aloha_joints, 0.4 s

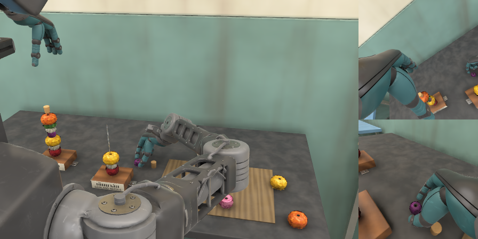R joints 80 28 -94 63 118 -40 -3, 669 -53 18, -25 43 -87, 86 51 1, 25, tips 15 19 125, 15 74 126, 6 43 74, -10 40 66. L joints 115 39 -75 94 81 -98 54, 545 149 414, 0 0 -100, -100 0 0, 96, tips 15 12 123, 21 -106 124, 4 -106 125, -13 -107 122. Torso joints 244. Base. Camera -303 -411 681, 88 19 -44, 21 -98 -1
[2.012, 0.674, -1.315, 1.645, 1.419, -1.707, 0.941, 1.00, 0.015, 0.012, 0.123, 0.021, -0.106, 0.124, 0.004, -0.106, 0.125, -0.013, -0.107, 0.122, 1.389, 0.490, -1.642, 1.093, 2.059, -0.694, -0.052, 0.26, 0.015, 0.019, 0.125, 0.015, 0.074, 0.126, 0.006, 0.043, 0.074, -0.010, 0.040, 0.066, 0.244, 0.000, 0.000, 0.000]

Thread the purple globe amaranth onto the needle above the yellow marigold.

[2.011, 0.674, -1.315, 1.646, 1.419, -1.707, 0.941, 1.00, 0.015, 0.012, 0.123, 0.021, -0.106, 0.124, 0.004, -0.106, 0.125, -0.013, -0.107, 0.122, 1.383, 0.489, -1.642, 1.093, 2.055, -0.687, -0.053, 0.23, 0.015, 0.021, 0.125, 0.015, 0.072, 0.126, 0.006, 0.043, 0.074, -0.010, 0.040, 0.065, 0.244, 0.000, 0.000, 0.000]
